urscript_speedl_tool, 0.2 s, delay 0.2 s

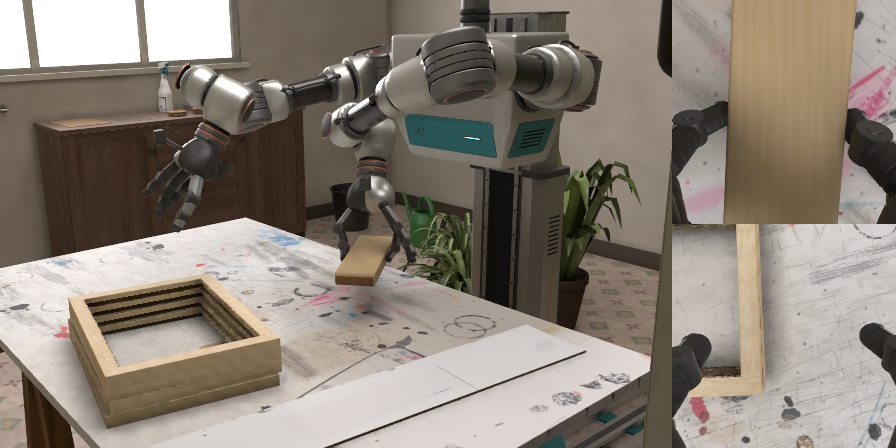R -308 327 1289, -49 83 -25, -48 -2 88, 95, tips 0 -57 145, 23 102 129, 0 56 146, -23 101 131. L 52 419 1326, -7 89 -45, -97 4 23, 65, tips 0 44 145, 23 -86 142, 0 -39 146, -23 -79 145. Base. Camera 511, -1 26 96, 100 2 0

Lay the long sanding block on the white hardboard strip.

speedl(in_tool([0.000, 0.000, 0.000, 0.00, 0.00, 0.00]), a=5) # right
rq_move(61) # right
set_thumb([0.000, 0.000, 0.000]) # right
set_index([0.000, 0.000, 0.000]) # right
set_middle([0.000, 0.000, 0.000]) # right
set_ring([0.000, 0.000, 0.000]) # right
speedl(in_tool([0.189, -0.087, 0.107, -0.23, 0.02, 0.49]), a=5) # left
rq_move(152) # left
set_thumb([0.000, 0.000, 0.000]) # left
set_index([0.000, 0.000, 0.000]) # left
set_middle([0.000, 0.000, 0.000]) # left
set_ring([0.000, 0.000, 0.000]) # left
set_base([0.000, 0.000, 0.00])
